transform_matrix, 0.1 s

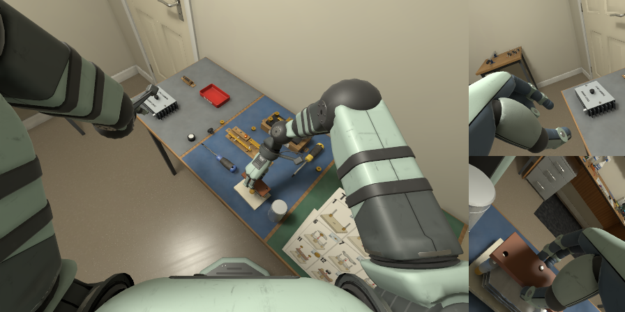R 427 -73 90, -2 1 -100, -65 76 2, 35, tips 13 14 105, 20 62 105, 5 62 105, -8 36 47. L 541 263 329, 53 -19 -83, -56 -81 -18, 18, tips 13 -18 105, 13 -61 106, 6 -37 62, -9 -34 55. Base. Head 0 58. Camera 124 0 746, 53 0 -85, 0 -100 0
right matrix: -0.757 -0.653 -0.020 0.427 -0.653 0.757 0.011 -0.073 0.008 0.021 -1.000 0.090; gripper: 0.035; thumb: 0.013 0.014 0.105; index: 0.020 0.062 0.105; middle: 0.005 0.062 0.105; ring: -0.008 0.036 0.047
left matrix: 0.636 -0.564 0.527 0.541 -0.560 -0.807 -0.187 0.263 0.531 -0.176 -0.829 0.329; gripper: 0.018; thumb: 0.013 -0.018 0.105; index: 0.013 -0.061 0.106; middle: 0.006 -0.037 0.062; ring: -0.009 -0.034 0.055
base: 0.000 0.000 0.000
head: 0.001 1.013

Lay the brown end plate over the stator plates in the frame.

right matrix: -0.757 -0.653 -0.019 0.428 -0.653 0.757 0.011 -0.072 0.007 0.021 -1.000 0.090; gripper: 0.020; thumb: 0.013 0.029 0.102; index: 0.019 0.055 0.104; middle: 0.005 0.054 0.103
left matrix: 0.636 -0.563 0.528 0.540 -0.560 -0.807 -0.187 0.263 0.531 -0.177 -0.829 0.329; index: 0.012 -0.061 0.105
head: -0.002 1.011
